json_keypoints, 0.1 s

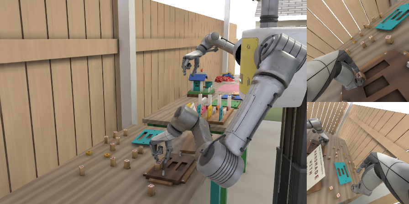R 298 -553 349, 18 10 -98, 85 48 21, 25, tips 14 22 134, 17 79 135, 7 47 80, -11 44 72. L 457 -9 46, 0 0 -100, -93 36 0, 7, tips 16 -34 134, 17 -65 135, 7 -48 68, -11 -46 60. Base. Camera 448 1145 543, 3 -98 -21, -100 -3 -1
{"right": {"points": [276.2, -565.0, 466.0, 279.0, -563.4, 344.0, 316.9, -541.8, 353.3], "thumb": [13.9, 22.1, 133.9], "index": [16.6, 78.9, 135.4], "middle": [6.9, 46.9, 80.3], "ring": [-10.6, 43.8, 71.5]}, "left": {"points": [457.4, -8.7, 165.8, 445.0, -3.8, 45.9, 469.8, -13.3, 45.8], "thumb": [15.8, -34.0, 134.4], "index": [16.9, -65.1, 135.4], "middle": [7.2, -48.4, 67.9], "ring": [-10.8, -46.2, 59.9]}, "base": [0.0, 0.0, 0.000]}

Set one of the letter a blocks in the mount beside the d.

{"right": {"points": [276.5, -565.0, 465.9, 279.4, -563.5, 343.9, 317.2, -541.9, 353.2], "thumb": [14.4, 22.1, 134.0], "index": [16.6, 79.1, 135.5], "middle": [6.8, 47.6, 79.9], "ring": [-10.6, 44.1, 71.2]}, "left": {"points": [456.7, -8.0, 166.1, 447.6, -4.4, 46.1, 466.3, -11.6, 46.1], "thumb": [15.8, -36.9, 133.4], "index": [16.9, -62.1, 134.4], "middle": [7.1, -47.9, 68.5], "ring": [-10.7, -45.8, 60.2]}}
